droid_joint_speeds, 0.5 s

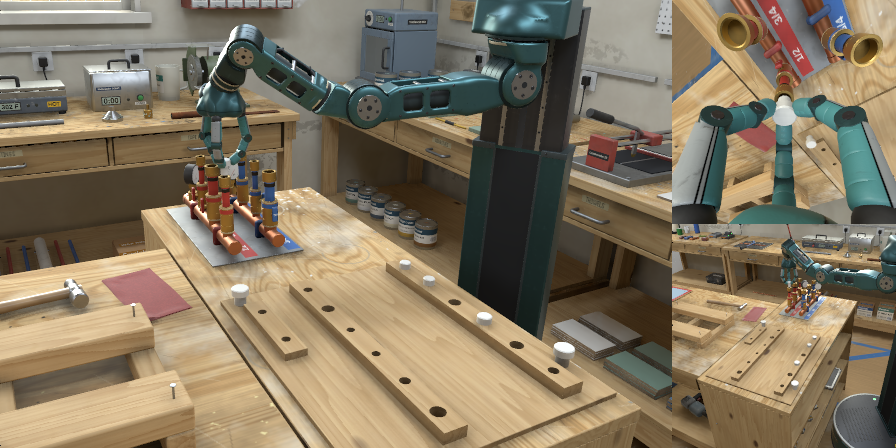R joints 43 77 46 -30 -96 -138, 497 -463 215, 1 1 -100, 10 100 1, 18, tips 0 -18 152, 16 9 151, -14 8 152. Torso joints 599. Base. Camera 1510 380 594, -81 -46 -37, -50 87 3

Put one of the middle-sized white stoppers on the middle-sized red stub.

[0.00, -0.11, 0.06, 0.00, 0.04, 0.02, 0.98, 0.000, 0.000, 0.000, 0.000, 0.000, 0.000, 0.000, 0.000, 0.000, 0.000, 0.000, 0.000, 0.000]
